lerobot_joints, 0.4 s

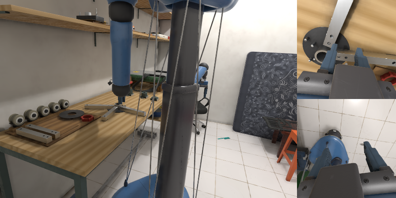R joints 69 -2 115 0 -113 -34, 199 -523 127, 0 0 -100, -57 -82 0, 76. L joints -25 2 103 0 -105 -113, 414 58 88, 0 0 -100, -67 74 -1, 42. Torso joints 720. Base. Camera -716 576 483, 80 -53 -29, -54 -84 5
{"right_j1.pos": 68.8, "right_j2.pos": -2.2, "right_j3.pos": 115.2, "right_j4.pos": 0.0, "right_j5.pos": -113.2, "right_j6.pos": -34.4, "right_grip.pos": 81, "left_j1.pos": -25.1, "left_j2.pos": 2.3, "left_j3.pos": 102.9, "left_j4.pos": 0.1, "left_j5.pos": -104.9, "left_j6.pos": -112.7, "left_grip.pos": 44, "t1.pos": 720.4, "forward.pos": 0.0, "left.pos": 0.0, "turn_left.pos": 0.0}

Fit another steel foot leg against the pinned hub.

{"right_j1.pos": 68.8, "right_j2.pos": -2.2, "right_j3.pos": 115.2, "right_j4.pos": 0.0, "right_j5.pos": -113.1, "right_j6.pos": -34.4, "right_grip.pos": 81, "left_j1.pos": -12.8, "left_j2.pos": -7.2, "left_j3.pos": 113.1, "left_j4.pos": 0.0, "left_j5.pos": -105.6, "left_j6.pos": -92.6, "left_grip.pos": 44, "t1.pos": 720.4, "forward.pos": 0.0, "left.pos": 0.1, "turn_left.pos": 0.0}
